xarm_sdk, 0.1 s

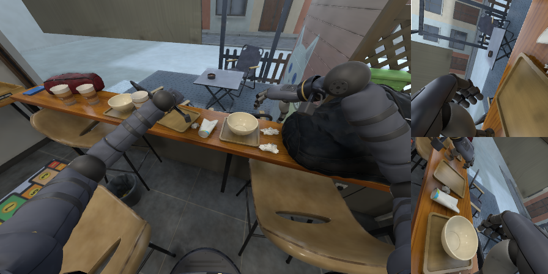R 552 -230 1200, 30 -4 -95, 69 70 19, 80, tips 15 -1 125, 21 94 125, 4 94 125, -12 95 122, -27 95 106. L 728 162 1114, 48 42 -77, -83 49 -25, 51, tips 15 -14 124, 21 -79 126, 4 -80 125, -13 -80 122, -28 -82 109. Base. Head 0 45. Camera 132 0 1494, 71 0 -71, 0 -100 0
right.set_servo_cartesian([552.2, -229.7, 1200.3, 169.0, 13.5, 132.5])
right.set_gripper_position(706)
right.move_thumb(15.0, -0.6, 124.5)
right.move_index(21.0, 94.2, 125.5)
right.move_middle(4.0, 94.2, 125.3)
right.move_ring(-12.4, 94.7, 121.7)
right.move_little(-27.4, 95.3, 106.5)
left.set_servo_cartesian([728.0, 162.2, 1114.4, -162.4, 35.8, -110.2])
left.set_gripper_position(450)
left.move_thumb(14.9, -13.7, 124.5)
left.move_index(20.6, -79.2, 125.6)
left.move_middle(4.0, -79.7, 125.5)
left.move_ring(-12.6, -79.9, 121.7)
left.move_little(-27.5, -82.0, 109.4)
base.move(0.0, 0.0, 0.0)
head.move(0.1, 45.0)

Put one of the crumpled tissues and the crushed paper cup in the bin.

right.set_servo_cartesian([549.9, -227.1, 1203.6, 172.7, 15.6, 140.0])
right.set_gripper_position(707)
right.move_thumb(15.0, -0.5, 124.5)
right.move_index(21.0, 94.4, 125.4)
right.move_middle(4.1, 94.4, 125.3)
right.move_ring(-12.4, 94.9, 121.7)
right.move_little(-27.3, 95.5, 106.4)
left.set_servo_cartesian([720.3, 131.3, 1107.9, -161.9, 26.9, -108.4])
left.set_gripper_position(427)
left.move_thumb(14.9, -14.2, 124.5)
left.move_index(20.6, -79.0, 125.6)
left.move_middle(3.9, -79.1, 125.4)
left.move_ring(-12.6, -79.5, 121.7)
left.move_little(-27.5, -82.4, 109.3)
